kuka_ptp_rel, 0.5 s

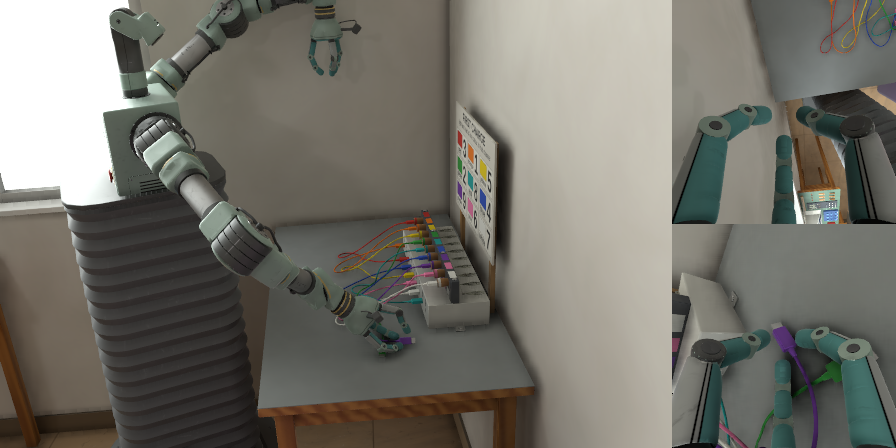R joints 30 71 -78 99 -1 -46 -61, 474 -495 19, 74 -20 -65, -62 17 -76, 30, tips 0 -24 147, 20 10 146, -20 10 146. L joints 129 10 -132 43 -84 123 -111, 599 176 528, 0 0 -100, 0 -100 0, 30, tips 0 23 147, 20 -11 147, -20 -11 147. Torso joints 442. Camera -118 -1737 902, 32 86 -39, 93 -37 -7

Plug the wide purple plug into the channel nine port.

R: PTP_REL {A1 21.94, A2 0.57, A3 -10.43, A4 -2.66, A5 54.21, A6 -4.01, A7 -39.61}
R: GRIP(30.6)
R: SET_thumb({thumb_x 0.0, thumb_y 2.0, thumb_z -1.5})
R: SET_index({index_x -3.8, index_y -3.6, index_z -1.5})
R: SET_middle({middle_x 4.2, middle_y -3.9, middle_z -2.1})
L: PTP_REL {A1 0.10, A2 0.16, A3 0.06, A4 0.27, A5 0.02, A6 -0.13, A7 0.16}
L: GRIP(30.5)
